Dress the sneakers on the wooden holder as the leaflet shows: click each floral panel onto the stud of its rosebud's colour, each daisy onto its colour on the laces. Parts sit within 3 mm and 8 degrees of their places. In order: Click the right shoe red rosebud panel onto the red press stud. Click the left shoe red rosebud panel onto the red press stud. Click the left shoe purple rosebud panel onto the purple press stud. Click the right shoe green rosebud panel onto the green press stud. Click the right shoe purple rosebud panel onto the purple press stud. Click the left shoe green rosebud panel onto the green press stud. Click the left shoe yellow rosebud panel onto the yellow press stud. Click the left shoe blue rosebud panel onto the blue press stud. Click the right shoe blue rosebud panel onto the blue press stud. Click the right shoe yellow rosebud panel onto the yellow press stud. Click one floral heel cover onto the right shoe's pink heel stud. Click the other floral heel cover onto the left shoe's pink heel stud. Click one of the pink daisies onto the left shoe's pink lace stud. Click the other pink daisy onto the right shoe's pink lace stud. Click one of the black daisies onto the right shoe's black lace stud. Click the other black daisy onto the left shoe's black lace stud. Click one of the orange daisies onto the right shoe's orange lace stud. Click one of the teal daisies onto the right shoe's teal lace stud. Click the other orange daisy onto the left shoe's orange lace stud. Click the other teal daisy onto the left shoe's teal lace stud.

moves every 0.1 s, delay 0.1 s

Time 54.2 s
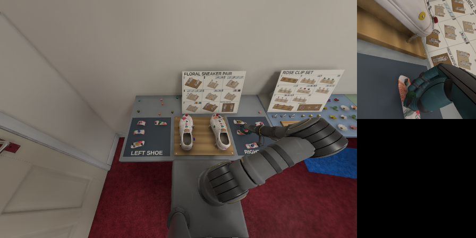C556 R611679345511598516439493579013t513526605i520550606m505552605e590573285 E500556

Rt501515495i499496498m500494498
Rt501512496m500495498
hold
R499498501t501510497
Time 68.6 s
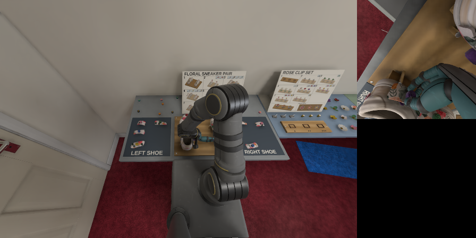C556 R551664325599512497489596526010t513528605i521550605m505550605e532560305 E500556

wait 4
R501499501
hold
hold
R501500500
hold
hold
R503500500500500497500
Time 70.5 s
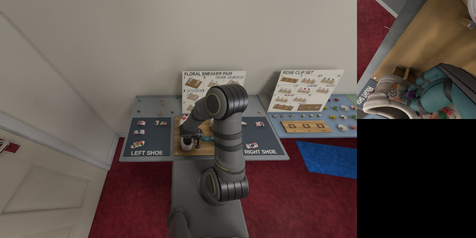C556 R555663325600508497494596526010t513527604i519550605m506550605e533561306 E500556

R511500500
R511500500
R512499500
R513499500t501515496i499493498m499494498
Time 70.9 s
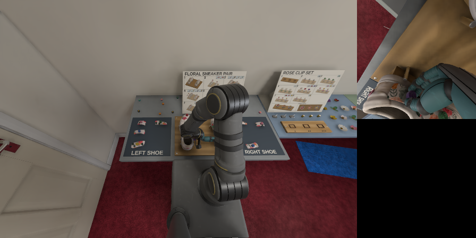C556 R556664325600508497493596526010t513527604i519550605m506550604e534560305 E500556

R512499500
R507499500
R502499500
R498500500
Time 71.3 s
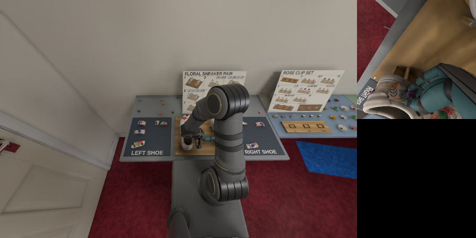C556 R556663325600508497493596526010t513527604i519550605m505550605e534560305 E500556

R495500500
R495500500
hold
hold
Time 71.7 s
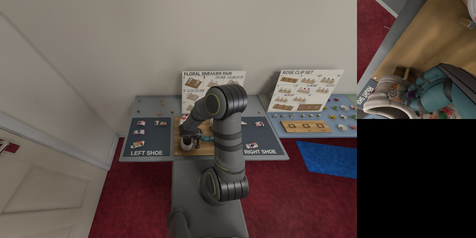C556 R554664325600507496494596526010t513527605i520550605m505551605e532561306 E500556

R496500501t501511497i499494498m500495498
R494498501t500504499i500498499m500498499
R488492502t500499500i500501500m500501500
R482482504499499501500t500499500i500501500m500501500
R474467508496498507500t500497500i499501500m500501500
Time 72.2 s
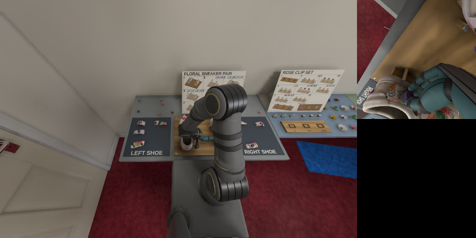C556 R552661325600508497493596526012t513527605i520552606m505552606e532560304 E500556

R470456512493495515500t500495500i500504500m500503500
R466454517490493522500t500491500i500509500m500509500
R463458520487491527500t500487500i500514500m500514500
R459465524485490530500
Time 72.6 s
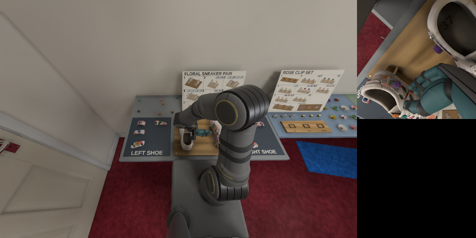C556 R542649329597525501476595517023t512521605i520557606m505557606e535552293 E500556

R457471526484489533500i500507500
R454477528483488536500
R450482531481487540500
R445487535479486544500
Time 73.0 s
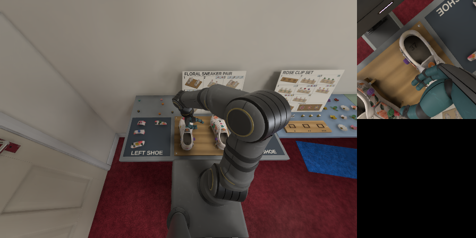C556 R524640339577564504436577491042t512512605i520566606m505567606e539548286 E500556

R441491539477485548500e526527553
R437497542477485548500e527543566
R435504543478485547500
R433513543482488539500
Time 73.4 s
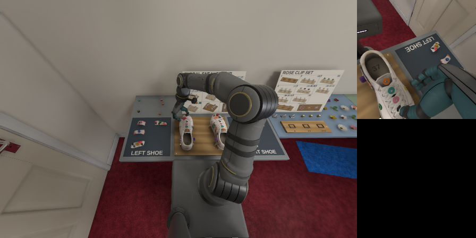C556 R502639351533594493411528463042t512512605i520566606m505567606e547560305 E500556

R433523542487491530500
R436536538492495517500
R441548533
R452557525
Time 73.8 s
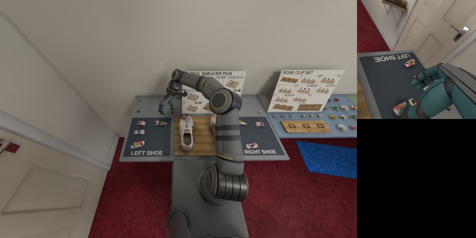C556 R479649364509598482411499454042t512512605i520566606m505567606e537585323 E500556

R465560517
R480554509
R490543504
R497526501501501500500
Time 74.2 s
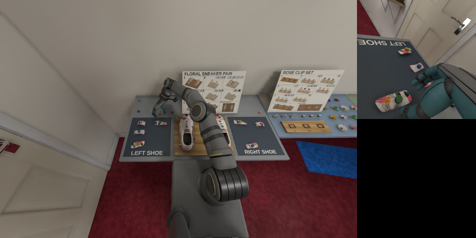C556 R470665369508598481411499454042t512512605i520566606m505567606e527601326 E500556

R499513500
hold
hold
hold
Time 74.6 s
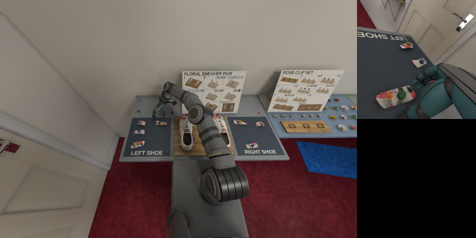C556 R469670369508598482411499454042t512512605i520566606m505567606e525606326 E500556

R499504496t500504500i500497500m500496500
R498510493t500506500i500495500m500494500
R497516490500499501500t500506500i500494500
R498518491t500505500i500494500m500494500
R499516493t500505500i500494500m500494500
